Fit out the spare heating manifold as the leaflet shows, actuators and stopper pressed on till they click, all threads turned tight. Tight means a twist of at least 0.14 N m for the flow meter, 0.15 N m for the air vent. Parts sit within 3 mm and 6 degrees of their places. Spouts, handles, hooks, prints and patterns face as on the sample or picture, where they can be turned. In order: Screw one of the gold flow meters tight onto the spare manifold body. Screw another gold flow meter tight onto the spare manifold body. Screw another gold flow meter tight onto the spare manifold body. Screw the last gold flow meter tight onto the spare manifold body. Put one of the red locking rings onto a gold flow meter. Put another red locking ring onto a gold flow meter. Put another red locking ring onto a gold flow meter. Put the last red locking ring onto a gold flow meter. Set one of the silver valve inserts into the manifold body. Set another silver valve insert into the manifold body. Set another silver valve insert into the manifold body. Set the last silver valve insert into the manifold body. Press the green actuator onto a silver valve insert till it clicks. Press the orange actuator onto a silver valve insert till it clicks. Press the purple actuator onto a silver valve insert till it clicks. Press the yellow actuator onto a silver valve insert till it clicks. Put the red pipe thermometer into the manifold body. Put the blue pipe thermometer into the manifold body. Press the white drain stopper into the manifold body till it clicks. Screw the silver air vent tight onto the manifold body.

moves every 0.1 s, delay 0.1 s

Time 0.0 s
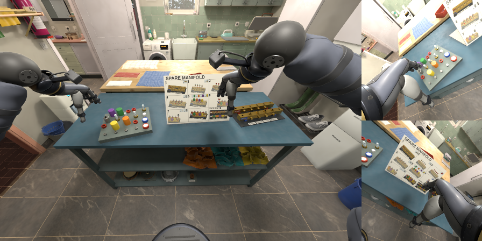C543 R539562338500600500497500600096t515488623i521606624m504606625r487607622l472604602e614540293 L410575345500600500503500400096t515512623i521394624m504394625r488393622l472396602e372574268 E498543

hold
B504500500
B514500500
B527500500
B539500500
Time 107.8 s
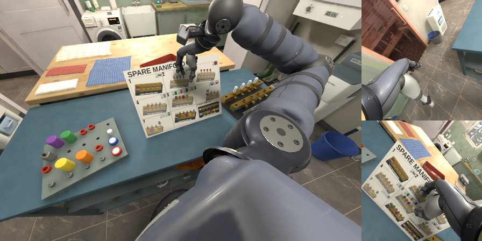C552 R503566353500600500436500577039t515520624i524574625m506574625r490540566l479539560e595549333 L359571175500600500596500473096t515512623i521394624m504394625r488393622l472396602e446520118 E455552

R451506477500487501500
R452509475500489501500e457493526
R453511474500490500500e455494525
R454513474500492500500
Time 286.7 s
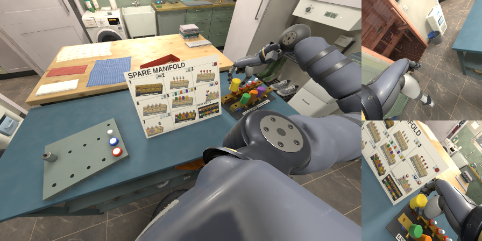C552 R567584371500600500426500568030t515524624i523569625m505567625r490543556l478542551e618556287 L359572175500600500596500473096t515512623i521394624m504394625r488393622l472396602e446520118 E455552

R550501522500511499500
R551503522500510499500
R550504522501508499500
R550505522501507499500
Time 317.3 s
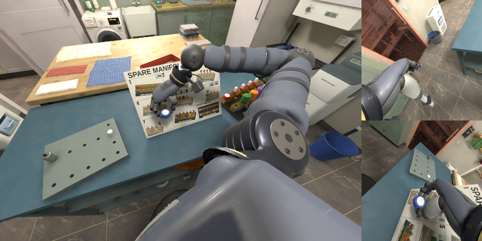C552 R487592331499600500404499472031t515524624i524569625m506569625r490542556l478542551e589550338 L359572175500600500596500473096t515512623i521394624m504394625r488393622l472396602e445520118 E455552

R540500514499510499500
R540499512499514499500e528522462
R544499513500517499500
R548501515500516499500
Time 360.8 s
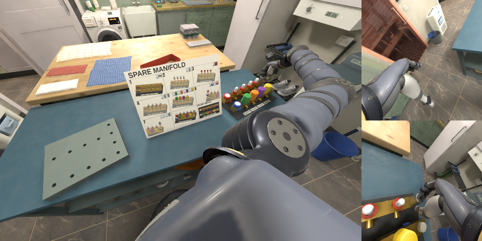C552 R632611417500600501518500598030t516526625i525573626m506568625r490540566l479539559e607558317 L359572175500600500596500473096t515512623i521394624m504394625r488393622l472396602e446520118 E455552

R500500504i499493499
R500500503i499493499m500502501
R500500502m500501500
Ri499495499
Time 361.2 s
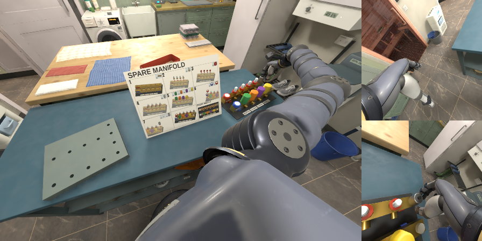C552 R633611419500600500518500598027t515526625i524568626m506567625r490540566l479539559e605558319 L359572175500600500596500473096t515512623i521394624m504394625r488393622l472396602e446520118 E455552

hold
L500500499
R500500500
R502500506i500497499
R502500511
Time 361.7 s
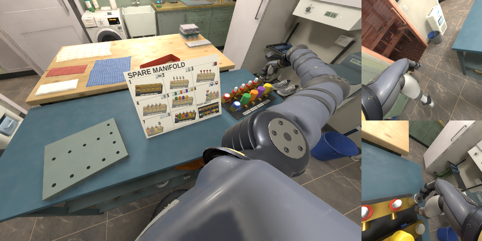C552 R633611419500600500518500598027t515526625i523567625m506568625r490540566l479539559e605558320 L359572175500600500596500473096t515512623i521394624m504394625r487393622l472396602e446520118 E455552

R494500507i500501500
R486500501i500503501
R482499503t504505499
R481500508 L500500499
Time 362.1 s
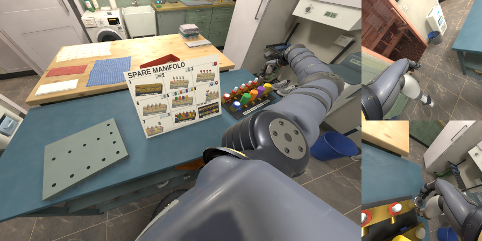C552 R632611422500600500518500598029t511522625i523565625m506568625r490540566l479539559e603557322 L359572175500600500596500473096t515512623i521394624m504394625r487393622l472396602e446520118 E455552

R482500500t507507499
R487500487t506510499
R504500485t502505500l500500501
R518499492t499500500 L501499499
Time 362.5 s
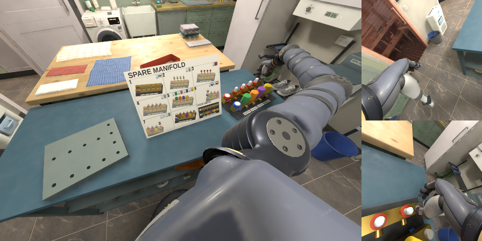C552 R625611420500600500518500598026t517527624i523567625m506568625r490540566l479539559e607558317 L359572174500600500596500473096t515512623i521394624m504394625r487393622l472396602e446520118 E455552

R524500494t498498500
R521501495t498498500m499493498 L500500501
R515502504 L500500501
R507501515i499494499m500499500
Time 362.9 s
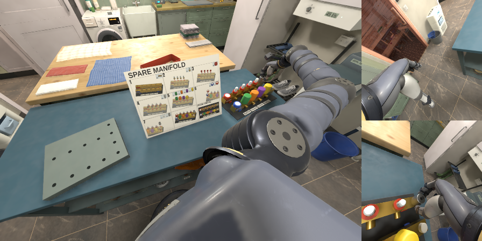C552 R632611418500600501518499598029t515526624i524572626m506568625r490540566l479539560e606558317 L359572175500600500596500473096t515512623i521394624m504394625r487393622l472396602e446520118 E455552

R493499513 L500500499
R484499504i500500499
R481499504i500501500m500501500
R481499508t506504500
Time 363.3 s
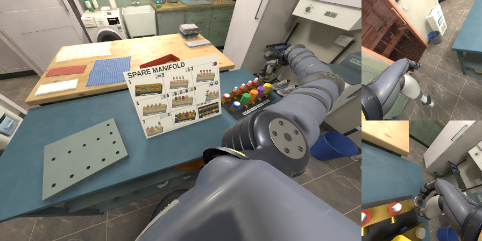C552 R631611421500600500518500598029t510523624i523567625m506567625r490540566l479539560e603557322 L358572175500600500596500473096t515512623i521394624m504394625r488393622l472396602e446520118 E455552

R482500500t507506500 L500500500
R487501487t506509499e515505478
R504500485t502504500e511505483
R518498491t499500500e502504497 L501500499
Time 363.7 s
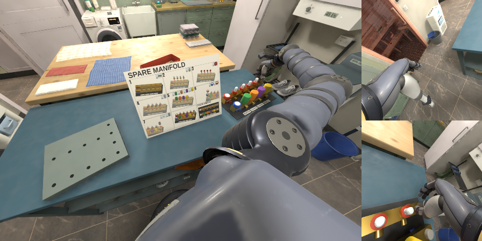C552 R625611421500600500518500598028t516525625i523568625m506568625r490540566l479539560e606558318 L359572174500600500596500473096t515512623i521394624m504394625r488393622l472396602e446520118 E455552

R524500493t498499500
R521501494m500493498
R513501498m500493498 L500500501
R502500504t500504500i499496499m500499499
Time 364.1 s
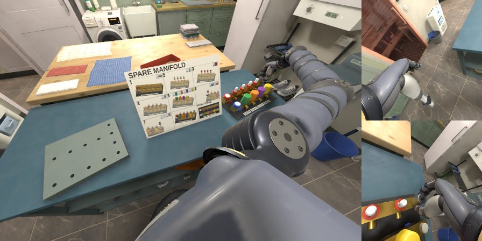C552 R631611417500600501517500598030t515526624i525573626m506570626r490540566l479539560e607559317 L359572175500600500596500473096t515512623i521394624m504394625r487393622l472396602e446520118 E455552

R494499506t500504500i499496499m500502500
R491499504t500504500 L499500499
R493499502500502500500i500497499m500499500 L499500499
R496499502500506500500t503511497i499494499m500494499r500500498l500500498
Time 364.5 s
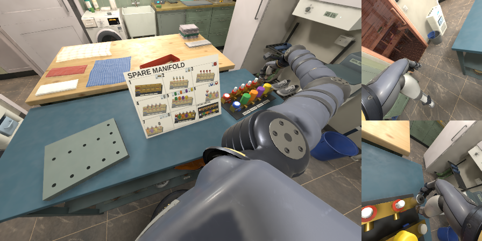C552 R630612419500600500518500598026t513528624i524570625m506569625r490540566l479539560e605559319 L358572175500600500596500473096t515512623i521394624m504394625r488393622l472396602e445520118 E455552

R497499502500516500500t505521493i499490498m499490497r500500497 L500500499
R497499502500526500500t506525490i499488497m499490496r500500497l501500497
R497499502500532500500t507525491r500500497
R497499502500532500500t509525491i498488497m500490497r500500497l501501498
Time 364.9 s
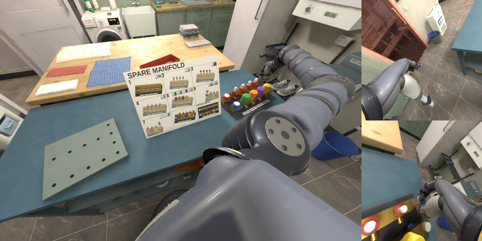C552 R629612419500600500534500594022t511530624i524568625m506566624r490540564l478539558e606557319 L359572175500600500596500473096t515512623i521394624m504394625r487393622l472396602e445520118 E455552

R498499503501527500500r500500497l501500498
R498499502501522500500t512525491r500500497l500500498
R499499501500516500500 L500500501
R499499502500512500500t515525491m499489496r500501497l500500498
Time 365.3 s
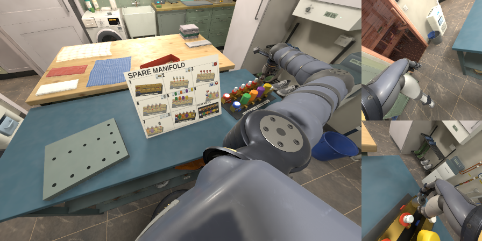C552 R629612419500600501572500569021t508530623i524566625m506566625r491540560l479540555e604554322 L359572175500600500596500473096t515512623i521394624m504394625r487393622l472396602e446520119 E455552

hold
Rt517526491l500501498
hold
Rt518526491r499501499l500501499
R499499502t514520494i498492498m500492497
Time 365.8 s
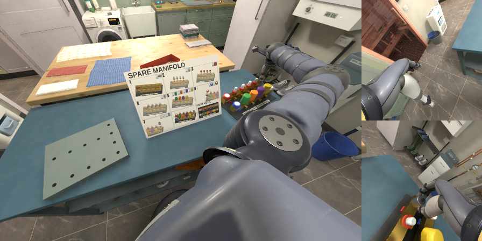C552 R629612419500600500579500562020t508530623i525566625m506565625r491541557l478541552e602554324 L359572175500600500596500473096t515512623i521394624m504394625r488393622l472396602e446520119 E455552

R499498502500498500500t505507499i499497499m500497499r500501500
R499498502500495500500t500499500i500501500m500501500r501499501l500499500
R499497502500491500500t500498500i500502500m500502500e503504495
R499497501500487500500t501498500i500504500m500504500
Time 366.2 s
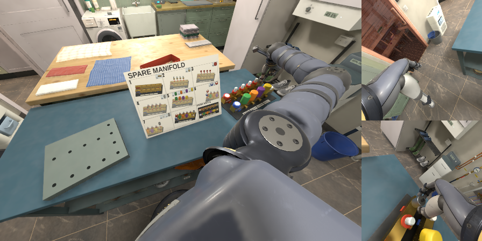C552 R629611420500600500575500566024t507528624i525567625m506566625r491541557l478541552e603554323 L359572175500600500596500473096t515512623i521394624m504394625r487393622l472396602e446520118 E455552

R499499500500483500500t501497500i500505500m500504500
R500500500500481500500t508502500i499496500m501501500r499500509l501499508
R501501500500486500500t508502500i499496500m501501500
R501501500500492500500t506501500i499495500
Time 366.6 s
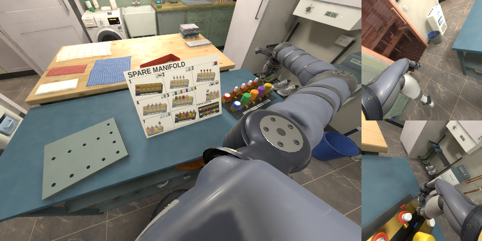C552 R629610420500600500558500581029t509526624i525570625m506570625r491540560l479539554e605554320 L359571175500600500596500473096t515512623i521394624m504394625r488393622l472396602e446520118 E455552

R500501500500498500500i499500500
R499501500500504501500t502511498i499495499m500495499r500500499l500500499
R499501500500511501500t503523493i499490497m499490497r500500497l500500497
R500501500500517500500i499489497l501500497
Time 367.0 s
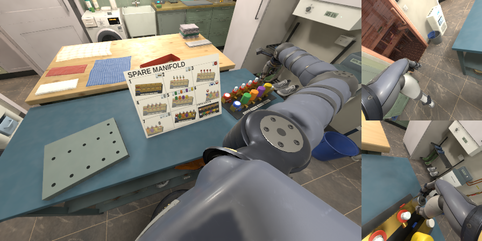C552 R629610420500600500557500582025t513527624i524567625m507568625r490540565l479539559e605554320 L359571175500600500596500473096t515512623i521394624m504394625r488393622l472396602e446520118 E455552

R500500500500519500500t504522493i498489497m499491497r500500497l501501497
R501500500500518499500t506524492i498488496m500490496r500500497
R501500500499514500500t508527491i497487496m500488496l500500498
R501500500499509500500m500488495r500500497l500500498
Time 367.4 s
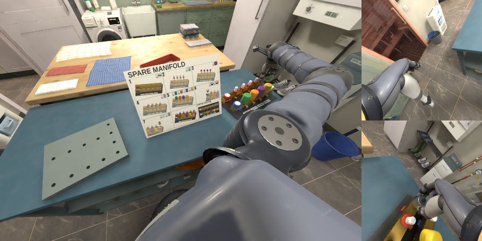C552 R629610420500600501576499565022t509529623i524565625m506567624r490540561l479540555e603553322 L359571175500600500596500473096t515512623i521394624m504394625r488393622l472396602e446520118 E455552

Rt511527490l500500498
Ri498488496r500501497l500501498
hold
hold
R502500499500505500500t513527490r500501498l500501498
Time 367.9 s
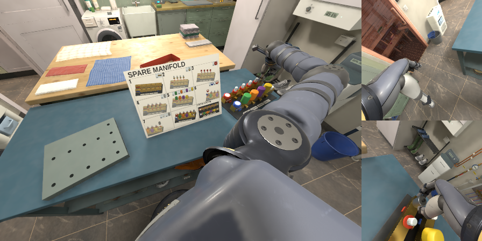C552 R629610420500600500579500562022t508529623i525565625m507567624r490541558l479541553e602553324 L359571175500600500596500473096t515512623i521394624m504394625r487393622l472396602e446520118 E455552

R502500499500508500500
R501500499500509500500
R501500499500508500500t511520494i497491498m499490497r500501500
R502500499500505500500t505507499i499497499m499496499r500500501
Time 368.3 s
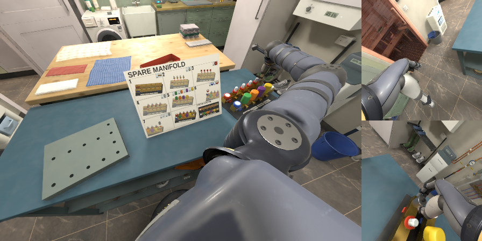C552 R629610420500600500583500556021t507530623i525564625m507568624r490542556l478541551e601553325 L359571175500600500596500473096t515512623i521394624m504394625r488393622l472396602e446520118 E455552

Rt501499500i500501500m500501500l500500501
Rt502498500i500503500m500502500
Rt502497500i500504500m500503500
Rt501496500i500504500m500504500
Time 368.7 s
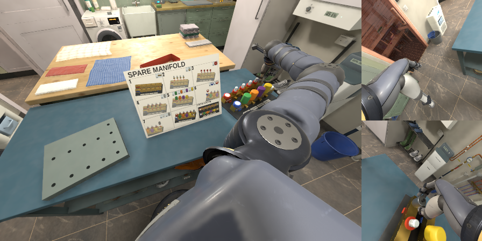C552 R629610420500600500586500551025t506527623i525566625m507569625r490542557l478542551e601553326 L359571175500600500596500473096t515512623i521394624m504394625r488393622l472396602e446520118 E455552

Rt504492500i499506500m500505500r500499502l501498502
Rt505493501m500503500r500497504l500499503
Rt505496501r500499506l501498504
Rt504499501l500499505
